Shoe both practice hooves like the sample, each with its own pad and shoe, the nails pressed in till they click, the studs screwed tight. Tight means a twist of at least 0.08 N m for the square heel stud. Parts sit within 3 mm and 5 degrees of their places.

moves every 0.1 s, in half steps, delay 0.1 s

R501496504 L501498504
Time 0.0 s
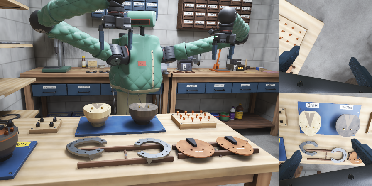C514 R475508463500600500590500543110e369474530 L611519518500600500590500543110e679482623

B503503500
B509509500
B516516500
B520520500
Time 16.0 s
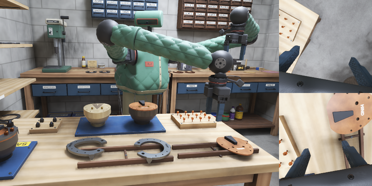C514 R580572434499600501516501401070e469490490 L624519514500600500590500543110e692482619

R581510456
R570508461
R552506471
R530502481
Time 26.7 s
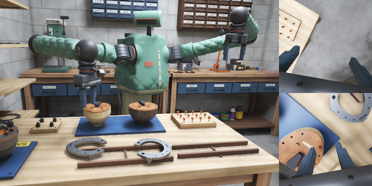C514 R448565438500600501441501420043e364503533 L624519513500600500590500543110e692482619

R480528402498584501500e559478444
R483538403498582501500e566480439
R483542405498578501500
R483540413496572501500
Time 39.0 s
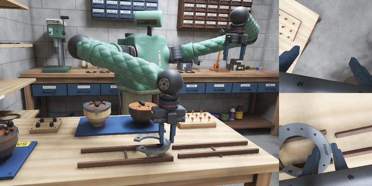C514 R526585412500600500599500515027e429505492 L624519513500600500590500543110e692482619

R480406554501550502500e475464514
R477412559500556500500e471468515
R476426561500562500500e468468518
R474440568501568502500e468474518
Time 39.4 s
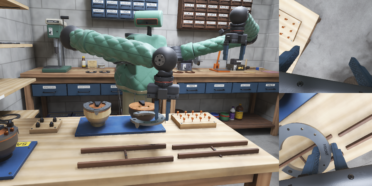C514 R521566425500600499596499471027e417493498 L624519514500600500590500543110e692482619

R472462575501572502500e466482518
R470482577501576502500e462490519
R468492578501576502500e464492519
R470494575502574501500e466496518
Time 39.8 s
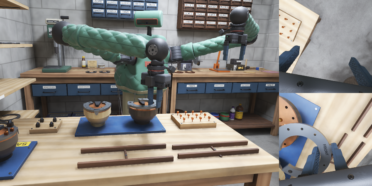C514 R514561441500600499566499425027e405489504 L624519513500600500590500543110e692482619

R471498573502572499500e468498518
R476498567500566500500
R480504554501552502500
R486506537502534501500
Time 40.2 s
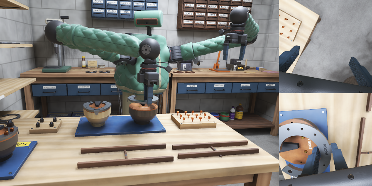C514 R509562454500600499524499403027e396489510 L624519514500600500590500543110e692482619

R493504519502516501500
hold
R501496504
hold
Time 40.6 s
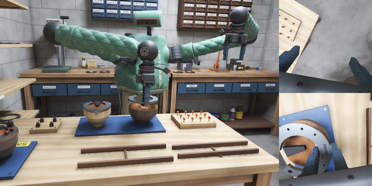C514 R508563456499600500517500401027e394490510 L624519513500600500590500543110e692482619

hold
hold
R501496502502502499500
R501500502
R501504504
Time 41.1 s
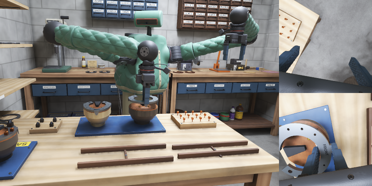C514 R508564456500600500516500401027e394490510 L624519513500600500590500543110e692482619

R501504504
R501504504
R501504504
R501502504
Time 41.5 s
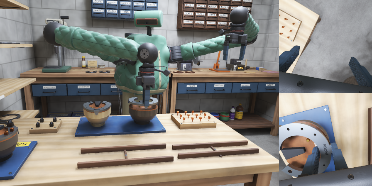C514 R508566456500600500516500401027e395491510 L624519513500600500590500543110e692482619

R501500502
R501500502
R501500504
R501500504
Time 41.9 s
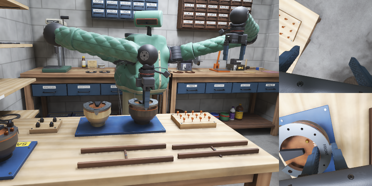C514 R508568456500600500516500401027e395491510 L624519513500600500590500543110e692482619

R499500504
R499500502
R501502502
R501504504
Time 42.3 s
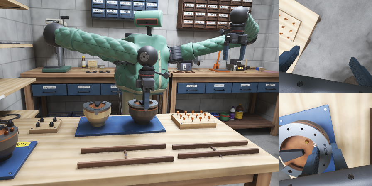C514 R508569456500600500516500401027e395492509 L624519513500600500590500543110e692482619

R501506504
R501502502
hold
hold
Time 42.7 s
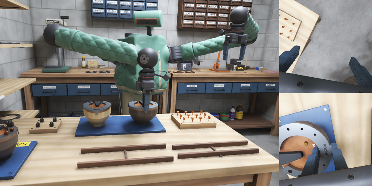C514 R508571456500600500516500401027e395493509 L624519513500600500590500543110e692482619

hold
R501494504
R501496504500500500512
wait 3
R501492504
R508474506500494500500e517488493
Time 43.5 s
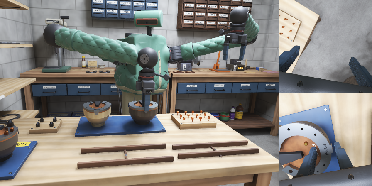C514 R508570456500600500516500401039e395493509 L624519513500600500590500543110e692482619

R520454513500484500500e523480491
R546460530500464500500e539480483
R574478547500446500486
R586492552500438500500
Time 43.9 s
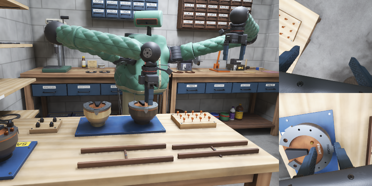C514 R515564460500600500534500406039e401488507 L624519514500600500590500543110e692482619

R588498554500434500500
R584500553500436500500e576494466
R582502553500436500500e580490469
R586502554499434498500e580498469
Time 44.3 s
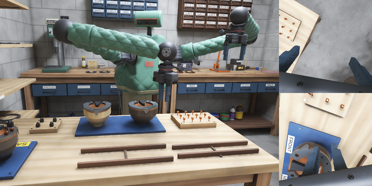C514 R534564471499600500574501433025e415486501 L624519513500600500590500543110e692482619

R586506554499434498500e587504469
R586508552500436500500e589504470
R583506551500438500500e588508473
R578504548500440500500e583512476
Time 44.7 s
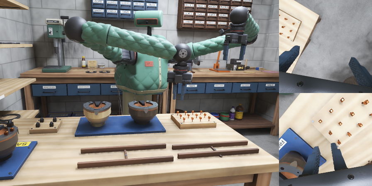C514 R553566482499600500597500477025e431485495 L624519513500600500590500543110e692482619

R569506545500446500500e577512480
R553502533501460498500e560514485
R534500524501472498500e543510490
R513500511500486500500e525510493
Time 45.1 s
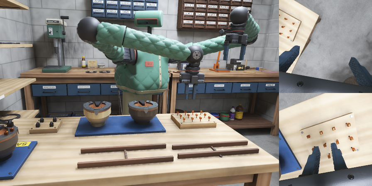C514 R566567490500600500599500512025e443486493 L624519514500600500590500543110e692482619

R504498505
hold
hold
hold
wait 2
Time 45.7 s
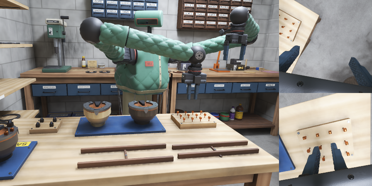C514 R568568491500600500599500516025e444486492 L624519514500600500590500543110e692482619

R496498501
hold
hold
hold
R482508488500500500496
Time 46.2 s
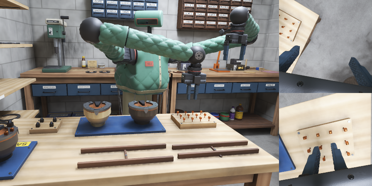C514 R567568491500600500599500516025e443486492 L624519514500600500590500543110e692482619

R463522473
R445532462
R440538459499500498500e457530502
R449546467
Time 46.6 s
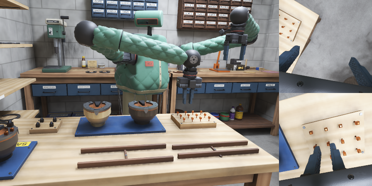C514 R557575483500600500599500516021e434491493 L624519513500600500590500543110e692482619

R465548479
R482548488
R495542495
R499526502
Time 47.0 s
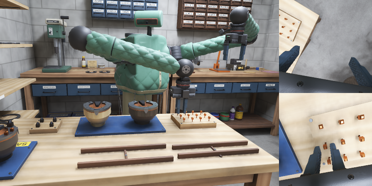C514 R553584480500600500599500516021e430496493 L624519514500600500590500543110e692482619

hold
hold
hold
hold
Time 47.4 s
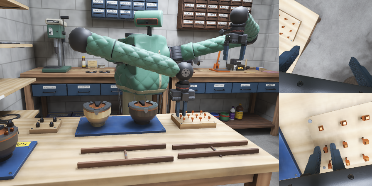C514 R552586480500600500599500516021e431497493 L624519514500600500590500543110e692482619

hold
R502498501
hold
hold
hold
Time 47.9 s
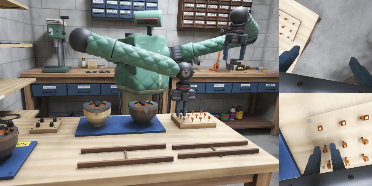C514 R553586480500600500599500516021e431497493 L624519513500600500590500543110e692482619

R498496501
R498496499500500500479
hold
hold
hold
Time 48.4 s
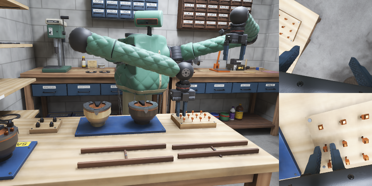C514 R553586480500600500599500516008e431497493 L624519513500600500590500543110e692482619

hold
hold
R500474500e510490499
R498448501
R491426498
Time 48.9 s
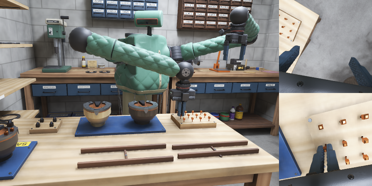C514 R553583479500600500599500516007e430494493 L624519513500600500590500543110e692482619

R479416493
R459424481498500501500e471476515
R439434468
R429444464496500501500
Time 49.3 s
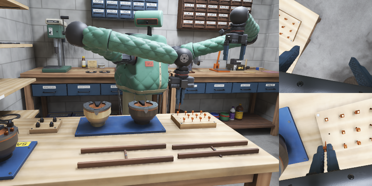C514 R546567476500600499599500516007e421489498 L624519514500600500590500543110e692482619

R426448461
R424452461496500501500e448498521
R424460461e450498523
R430474466496500501500e459506518
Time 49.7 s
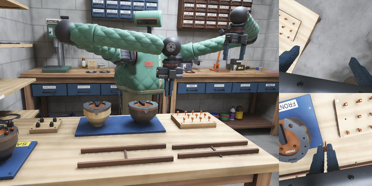C514 R532558468500600497599500516007e410488502 L624519513500600500590500543110e692482619

R439490468e467512514
R456504477
R471512485
R486508494
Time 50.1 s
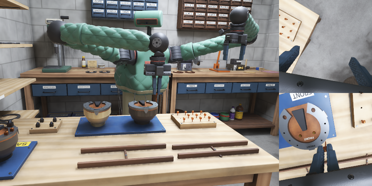C514 R518556461500600496599501516007e399490507 L624519513500600500590500543110e692482619

R496500501498502501500
hold
R501496504
hold
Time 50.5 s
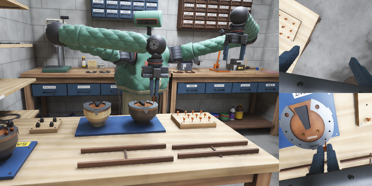C514 R517557461500600495599501515007e398491508 L624519513500600500590500543110e692482619

hold
R501504502498498501500
R501510504
R501514504
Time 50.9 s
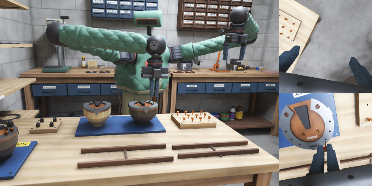C514 R517559461499600494599501516007e398491507 L624519513500600500590500543110e692482619

R501516502498500499500
R501522502
R501526504500500500500
R501530504
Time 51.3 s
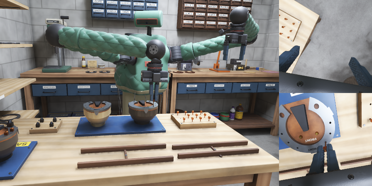C514 R517564460500600494599501516008e398493507 L624519513500600500590500543110e692482619

R501530504
R501526502
R501526502e518508489
Re514500492
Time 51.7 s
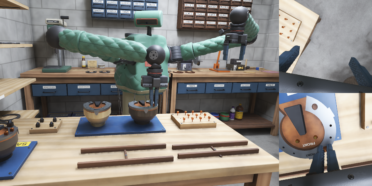C514 R517569461500600494599501516008e399495506 L624519514500600500590500543110e692482619

R501508502
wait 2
R501504502
R501500502500500500512
R501498502
hold
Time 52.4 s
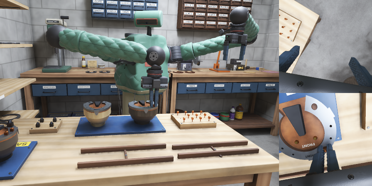C514 R517569461500600494599501516009e399495506 L624519513500600500590500543110e692482618

hold
R501492504
R504470505
R515446508
